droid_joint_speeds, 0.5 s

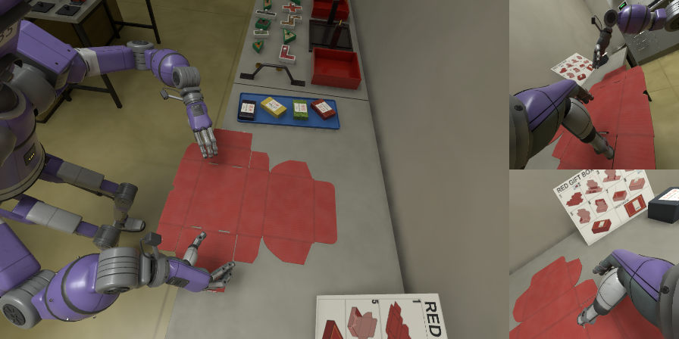R joints 74 35 -11 100 45 -78 81, 661 -218 893, 34 74 -58, 77 -57 -27, 87, tips 15 -5 124, 21 95 127, 4 99 125, -12 100 122. L joints 86 59 -47 111 93 -49 -22, 540 129 859, 17 -29 -94, -48 81 -34, 96, tips 19 11 124, 21 -106 124, 4 -107 125, -12 -107 122. Torso joints 278. Base. Camera 739 -380 1528, -2 55 -83, 99 12 6

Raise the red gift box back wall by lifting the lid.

[0.00, 0.00, 0.00, 0.00, 0.00, 0.00, 0.00, 0.09, 0.000, 0.000, 0.000, 0.000, 0.000, 0.000, 0.000, 0.000, 0.000, 0.000, 0.000, 0.000, 0.00, 0.00, 0.00, 0.00, 0.00, 0.00, 0.00, 0.73, 0.055, -0.215, -0.100, 0.009, -0.060, -0.045, 0.000, -0.079, -0.036, -0.010, -0.075, -0.048, 0.000, -0.001, 0.000, 0.000]
